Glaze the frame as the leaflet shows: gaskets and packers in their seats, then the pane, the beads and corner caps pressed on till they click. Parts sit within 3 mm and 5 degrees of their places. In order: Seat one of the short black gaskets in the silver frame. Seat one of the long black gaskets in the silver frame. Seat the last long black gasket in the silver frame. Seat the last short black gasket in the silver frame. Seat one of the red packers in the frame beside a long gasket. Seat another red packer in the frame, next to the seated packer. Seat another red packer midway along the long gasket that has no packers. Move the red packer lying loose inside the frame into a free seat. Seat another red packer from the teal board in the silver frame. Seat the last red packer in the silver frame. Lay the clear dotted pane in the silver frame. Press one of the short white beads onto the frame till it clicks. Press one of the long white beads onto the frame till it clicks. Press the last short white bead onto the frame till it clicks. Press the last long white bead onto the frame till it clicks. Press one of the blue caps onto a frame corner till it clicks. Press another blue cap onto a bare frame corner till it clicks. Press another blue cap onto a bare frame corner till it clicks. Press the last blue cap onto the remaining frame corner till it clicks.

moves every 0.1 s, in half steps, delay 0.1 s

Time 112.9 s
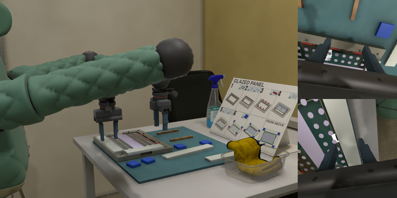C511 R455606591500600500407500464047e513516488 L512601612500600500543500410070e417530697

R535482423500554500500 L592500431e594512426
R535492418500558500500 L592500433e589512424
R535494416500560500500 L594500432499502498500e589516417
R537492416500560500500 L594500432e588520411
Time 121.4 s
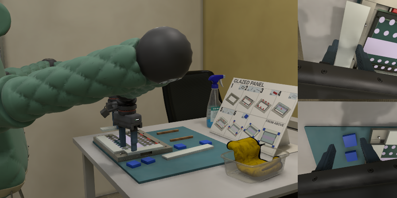C511 R478600543499600500436500577056e505510425 L457607644500600500543499410039e356539719

L514504463
L507506480
L501508491
L498506494
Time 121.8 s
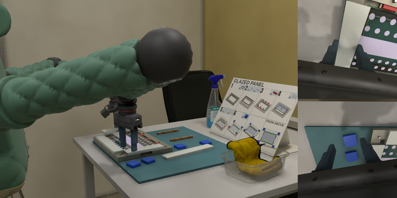C511 R478601543499600500436500577056e505511425 L460609638500600500544500410039e364538718

L500504496
L500504496
L500508496
L499510496
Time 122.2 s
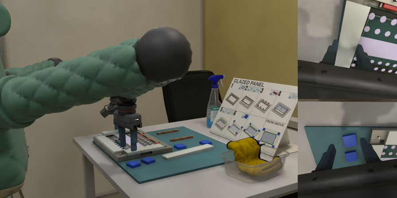C511 R478600543500600500436500577056e505511425 L460611637500600500544499410039e365539718

L499506498
hold
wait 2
L499512498
L499520498
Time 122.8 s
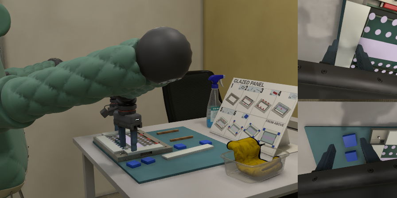C511 R478600543500600500436500577056e505511425 L460612637500600500544500410039e365539718

L499520498
hold
L499518498
hold
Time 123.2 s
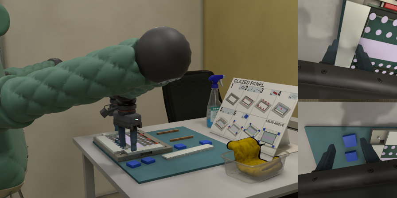C511 R478600543500600500436500577056e505511425 L460612637500600500544500410040e365539718

L499514498
L499504498
L499494498
L499492498
hold
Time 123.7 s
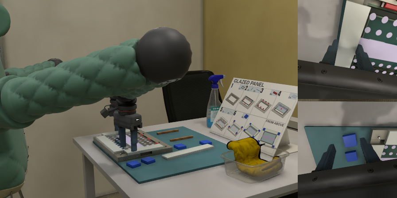C511 R478601543499600500436500577056e505511425 L460612637500600500544500410039e365540718

hold
hold
L499492498500500500510
L499492498500500500508
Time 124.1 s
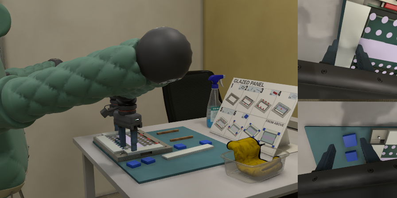C511 R478600543500600500436500577056e505511425 L460612637500600500544500410039e365540718

hold
hold
L499494498
L499482498
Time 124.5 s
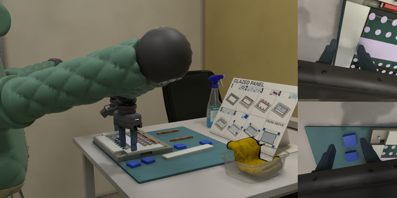C511 R478600543500600500436500577056e505511425 L460612637500600500544500410047e365539718

L504466494
L525460482500498500500e540476492
L553464469500498500509e575474483
L579478455502498499500e607480472
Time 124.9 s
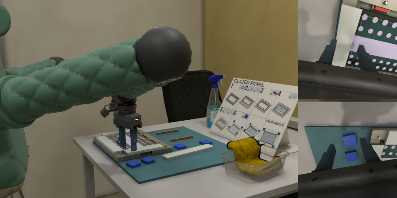C511 R478600543500600500436500577056e505510425 L464606635500600500545499411047e367537718

L594492448e620486466
L599498446500496500500
L596498449
L597496446500496500500
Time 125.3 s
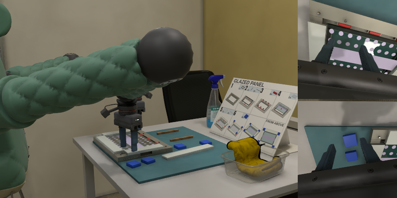C511 R478601543499600500436500577056e505510425 L486604624500600500547500412056e395533709

L597496444e609496448
L597498444499496498500e605496443
L599498446
L599498446501496497500
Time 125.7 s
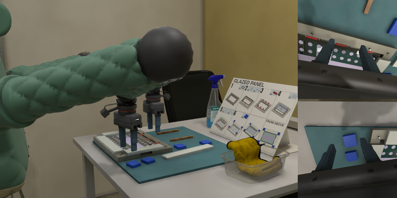C511 R478600543500600500436500577056e505510425 L504604614499600500549500413056e411531701

L598498448
L600496447501498497500e593508429
L598496448499496498500e591506423
L599496446e587510420
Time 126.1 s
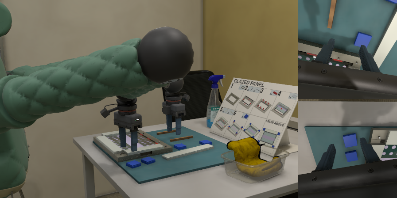C511 R478601543499600500436500577056e505510425 L528604602500600500551500414056e434531684

L598498448500496500500e584514417
L596498449e581516414
L587498452501498497500e573520417
L552504461e550518440
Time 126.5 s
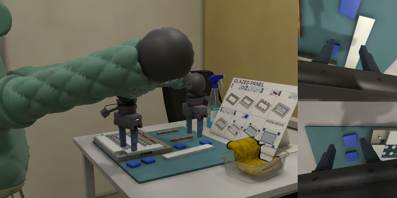C511 R478600543499600500436499577056e505510425 L546605592499600500553501415056e446532672

L515512471
L493508488499498498500
hold
hold
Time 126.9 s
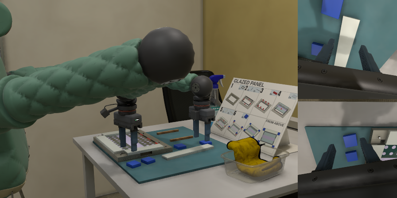C511 R478600543500600500436500577056e505510425 L550607587500600500554500416056e452534665

hold
hold
hold
L497496503
L496496506
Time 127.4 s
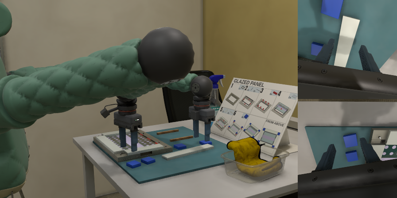C511 R478601542499600500436499577056e505510425 L550607587500600500554500416056e452534665

hold
hold
hold
L479510489
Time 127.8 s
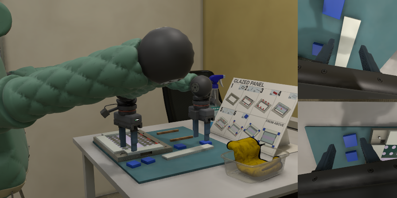C511 R478601543499600500436499577056e505510425 L550607587500600500554500416056e452534666

L459522477
L452526473
L459518477e502512499
L475510486
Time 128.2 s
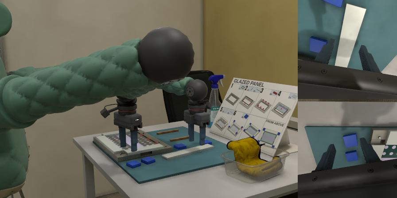C511 R478601543499600500436499577056e505510425 L544611584500600500554500416056e451536667

hold
hold
hold
L487506494500502500497
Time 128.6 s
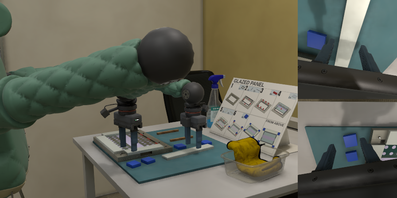C511 R478601542499600500436499577056e505510425 L541612582500600500554500416056e450535668

L476516488
L473522485
L476518488
L485512493
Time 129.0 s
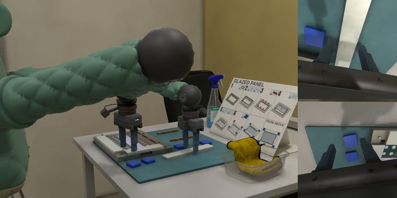C511 R478601543499600500436499577056e505510425 L538615579500600500553500415053e450537668

hold
hold
L498496501500500500478
hold
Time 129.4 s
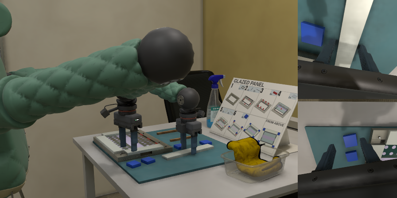C511 R478601543499600500436499577056e505510425 L536617579500600500553500415053e450538668

hold
hold
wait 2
L494472502500498500500
L492446507500492500500e496478501
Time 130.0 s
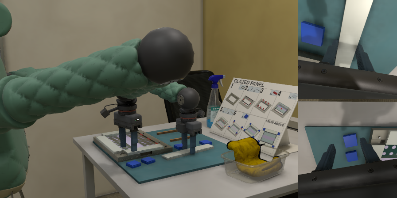C511 R478601543499600500436499577056e505510425 L536617578500600500553500415039e450538668

L482428522499478498500e484466515
L469430537500464500500e471470530
L460452552498452501500e464484539
L459476556500446500500e461496543
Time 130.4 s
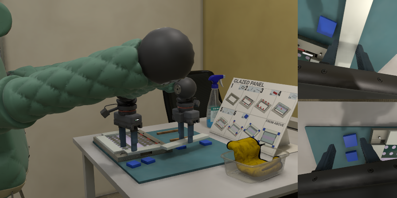C511 R478600543499600500436499577056e505510425 L532604584500600500568500427039e443529675

L456494559500442500500e459502543
L455496557500442500500e458500542
L454496560500440500500e454500543
L455496557500442500500e453500541
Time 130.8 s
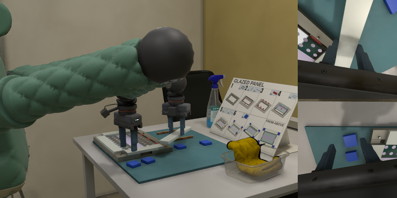C511 R478601543499600500436499577056e505510425 L523603596501600500592499461039e432528685

L455498557500442500500e455502538
L455498557501444502500e456504536
L457496557501444502500e452504537
L457496555500444500500e451504535
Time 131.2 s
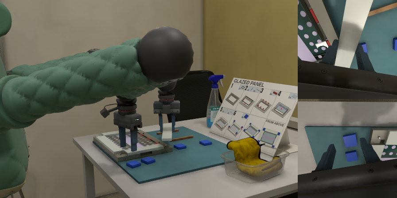C511 R478600543499600500436499577056e505510425 L515603606501600500600499497039e424527692

L458498554500444500500e453504533
L461502549500450500500e457508529
L471516532500468500500e475516518
L482528515500482500500e494518507
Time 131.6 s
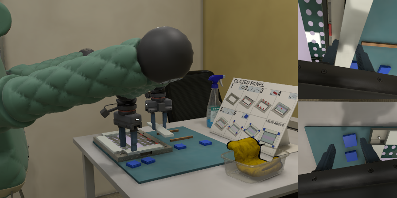C511 R478600543500600500436500577056e505510425 L506604619501600500592499539039e411527701

L493522503
L497506499
hold
L499496498500500500500
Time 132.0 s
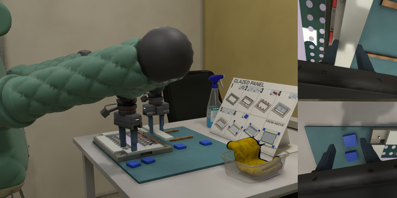C511 R478601543499600500436500577056e505510425 L504608620500600500590500543039e410529701

L496496495
L479498489
L464498484
L468500484
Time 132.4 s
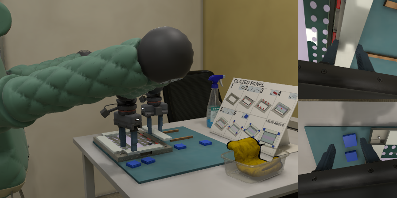C511 R478601543499600500436500577056e505510425 L501608618501600500590499543039e409529702

L481504490
L492506495
L495506498
L495504498
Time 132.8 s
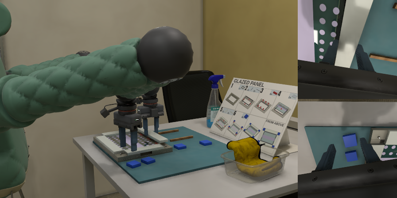C511 R478601543499600500436500577056e505510425 L498610617500600500590500543039e408530702

L495504498
L497506497
L497510499
L499508498
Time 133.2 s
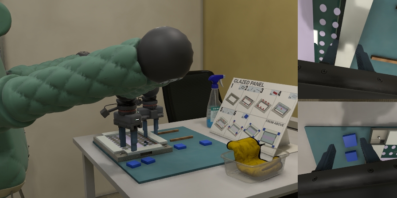C511 R478600543500600500436500577056e505510425 L498612617500600500590500544039e408531703

L499502498
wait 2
L497510499
L497518499e512508493
L497520499
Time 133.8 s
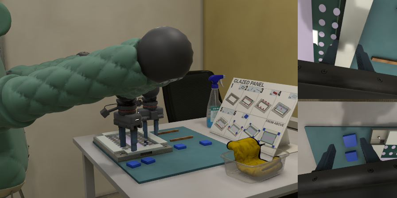C511 R478600543500600500436500577056e505510425 L498612617500600500590500544039e409531702

hold
hold
L497504499
L497494499
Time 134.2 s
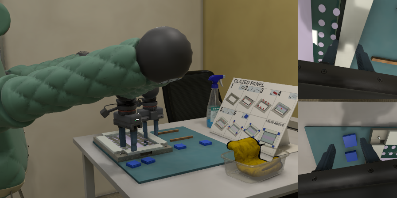C511 R478601543499600500436500577056e505510425 L498612617501600500590499544039e409531702

L497492499
hold
hold
hold
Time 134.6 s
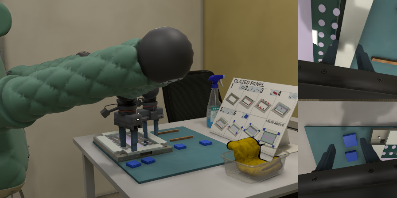C511 R478601543499600500436500577056e505510425 L498612617501600500590499544039e408531702

L499492498500500500510
L499492498500500500507
hold
hold
L497496499
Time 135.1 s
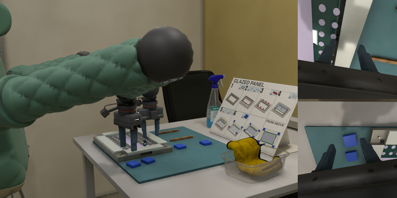C511 R478600543500600500436500577056e505510425 L498611617501600500590499544046e408530702

L499484498
L502470495
L518464485
L538470471500498500509
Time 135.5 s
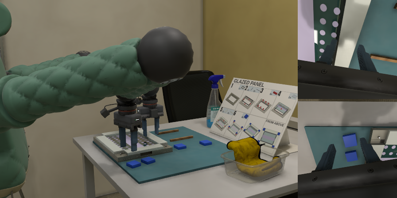C511 R478600543499600500436500577056e505510425 L498608616501600500590499544046e409528702

L560482454e572492454
L575492444501498502500e587496442
L582496439500498500500e589502436
L580500440e585510436
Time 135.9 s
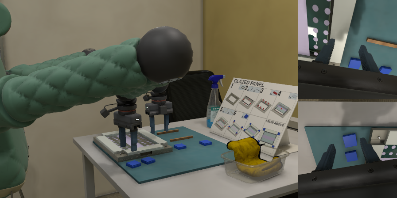C511 R478600543500600500436500577056e505510425 L510605608500600500589500545055e420526694

L577506443499498498500e580514435
L566514449e573518438
L542528469
L518534485
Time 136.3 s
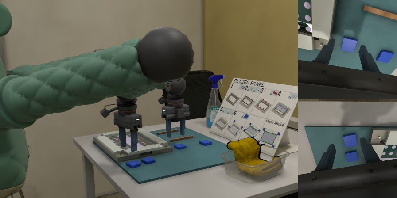C511 R478601543499600500436500577056e505510425 L527607596500600500589500546055e437528681

L503524497
hold
hold
hold
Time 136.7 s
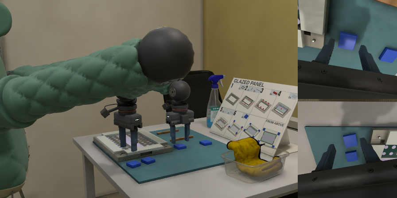C511 R478601543499600500436500577056e505510425 L529612595500600500589500546055e439530680

L498508501500498500497
L497516503500498500497
L497520503
L496516501
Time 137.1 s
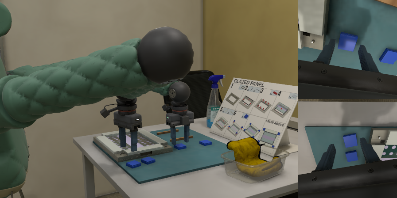C511 R478601543499600500436499577056e505510425 L529614595500600500588500547052e439532680

L497510499
hold
hold
L498496501500500500481
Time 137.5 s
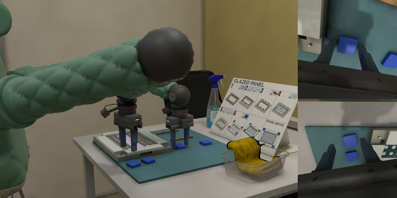C511 R478600543499600500436499577056e505510425 L529617595500600500588500547052e439533680

hold
L498498501
L498498501
hold
L498498501500500500492
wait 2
L496476500
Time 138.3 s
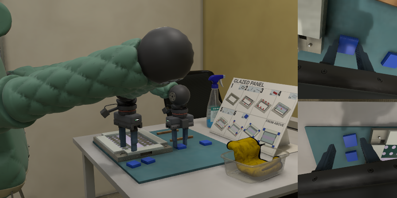C511 R478601543499600500436499577056e505510425 L529617595500600500588500547039e439533680

L492452495e500478496
L477436483
L456438469
L442458460
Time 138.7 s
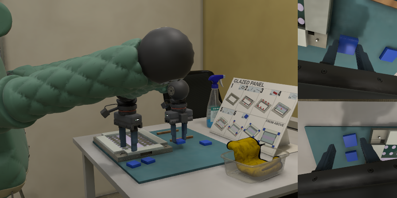C511 R478601543499600500436499577056e505510425 L526607593500600500588500547038e437527681

L438484455e501494497
L454512468
L474522486500502500500
L486518497
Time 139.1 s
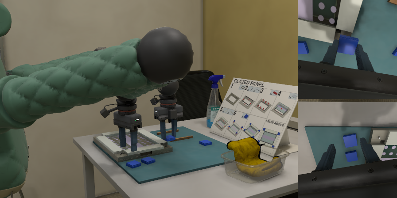C511 R478600543499600500436499577056e505510425 L515606585500600500588500547038e436526681

L494504500500502500500
hold
hold
hold
hold
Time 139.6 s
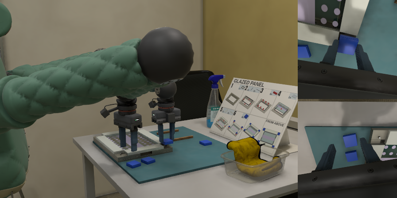C511 R478601543499600500436499577056e505510425 L514607585500600500589500545038e436527681

hold
L500498500
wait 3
L496502500
L494506500
L492506501500502500500
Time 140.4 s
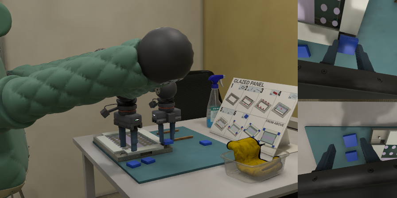C511 R478601543499600500436499577056e505510425 L514608585500600500589500545038e436527681

L492506501
L494508500
L496508501
L496504501
